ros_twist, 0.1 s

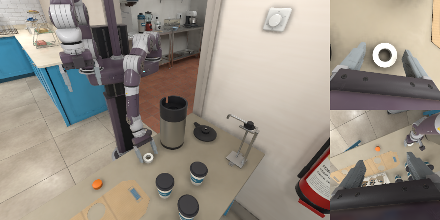R 358 -260 461, 0 0 -100, 0 100 0, 94. L 469 -69 29, 58 6 -81, 12 -99 1, 84. Base. Camera 989 -297 733, -69 44 -58, 53 85 1

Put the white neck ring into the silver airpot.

right_twist: {linear: {x: 0.000, y: 0.000, z: 0.000}, angular: {x: 0.00, y: 0.00, z: 0.00}}
right_gripper: {position: 0.094}
left_twist: {linear: {x: 0.000, y: 0.000, z: 0.000}, angular: {x: 0.00, y: 0.00, z: 0.00}}
left_gripper: {position: 0.084}
cmd_vel: {linear: {x: 0.000, y: 0.000}, angular: {z: 0.00}}
